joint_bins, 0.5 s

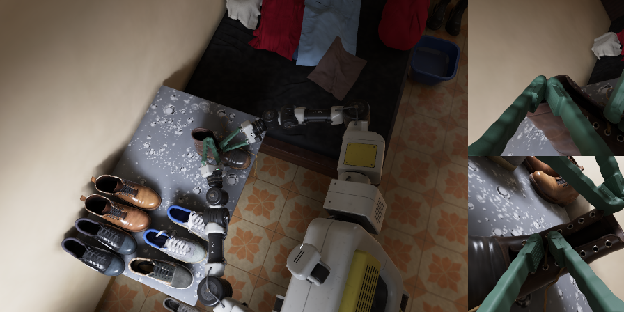R joints 99 84 -77 102 -2 28 13, 681 -410 106, 65 72 -23, 50 -18 85, 7. L joints 111 -15 -85 59 9 -13 -157, 732 -380 196, 53 -85 4, -58 -40 -71, 0. Torso joints 208. Camera 352 135 1540, 17 -34 -93, -93 -38 -4

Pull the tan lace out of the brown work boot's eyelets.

128 129 128 130 129 126 128 4 128 128 128 129 128 128 128 1 128
